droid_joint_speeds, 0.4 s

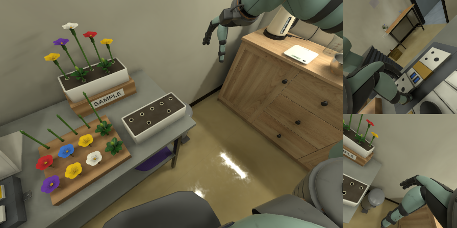R joints 84 88 -51 119 -128 95 -155, 487 -277 326, 0 0 -100, 100 0 0, 81, tips 13 -10 103, 18 89 104, 3 90 105. L joints 51 95 -74 108 147 -103 -108, 276 426 48, -2 2 -100, 93 36 -1, 44, tips 12 -10 104, 18 -66 105, 3 -67 105. Torso joints 234. Base. Camera 138 -24 550, 55 -21 -81, -30 -95 4

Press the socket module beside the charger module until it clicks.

[0.00, 0.00, 0.00, 0.00, 0.00, 0.00, 0.00, 0.00, 0.000, 0.000, 0.000, 0.000, 0.000, 0.000, 0.000, 0.000, 0.000, 0.03, 0.09, 0.02, 0.12, 0.05, -0.04, 0.04, 0.27, 0.001, 0.018, 0.000, 0.000, -0.021, 0.000, 0.000, -0.018, 0.000, 0.000, 0.000, 0.000, 0.000]
